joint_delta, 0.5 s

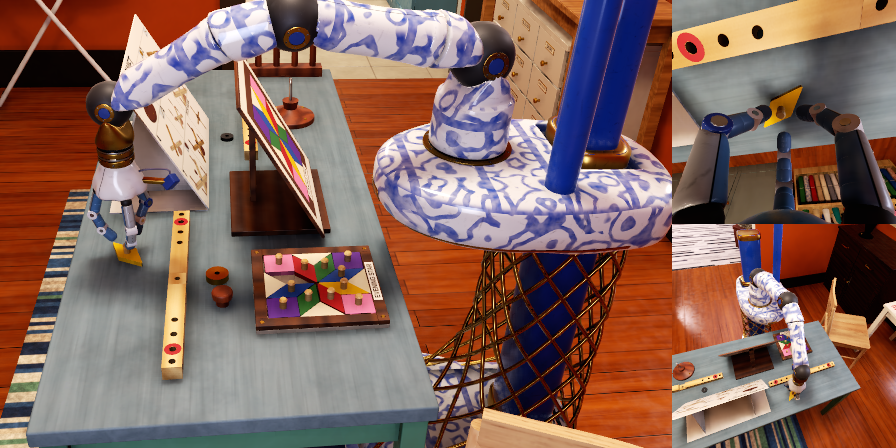R joints -13 71 -20 56 23 57 -58, 659 37 51, 0 -1 -100, 64 77 -1, 33, tips 0 -25 146, 21 12 147, -21 12 146. Torso joints 568. Base. Camera 454 1241 834, -12 -84 -54, -99 11 4

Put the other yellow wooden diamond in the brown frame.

R510532506476500490499480t500511500i490494500m508495500 B500500500
